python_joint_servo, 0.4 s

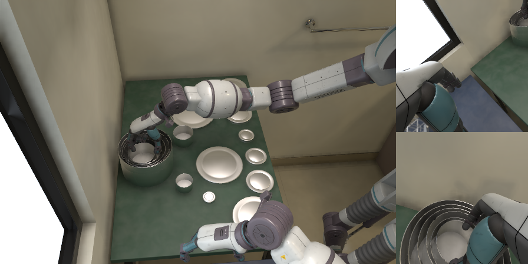R joints 58 18 -31 77 25 -69 29, 889 -122 101, 1 16 -99, 100 -1 1, 45, tips 22 12 153, 21 100 154, 8 54 93. L joints 31 52 -12 127 40 -86 35, 599 325 213, 1 -1 -100, -100 1 -1, 119, tips 21 14 152, 30 -130 154, 5 -130 155. Torso joints 526. Base. Camera 607 755 1141, 6 -69 -72, -100 -9 0
right.servo_j([1.019, 0.310, -0.533, 1.337, 0.441, -1.211, 0.503])
right.gripper.move(0.045)
right.move_thumb(0.022, 0.012, 0.153)
right.move_index(0.021, 0.100, 0.154)
right.move_middle(0.008, 0.054, 0.093)
left.servo_j([0.548, 0.901, -0.209, 2.216, 0.694, -1.497, 0.612])
left.gripper.move(0.119)
left.move_thumb(0.021, 0.014, 0.152)
left.move_index(0.030, -0.130, 0.154)
left.move_middle(0.005, -0.130, 0.155)
torso.move(0.526)
base.move(0.000, 0.000, 0.000)

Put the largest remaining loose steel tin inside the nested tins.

right.servo_j([1.024, 0.311, -0.532, 1.345, 0.442, -1.220, 0.504])
right.move_thumb(0.021, 0.013, 0.153)
right.move_index(0.021, 0.101, 0.154)
left.move_thumb(0.021, 0.013, 0.152)
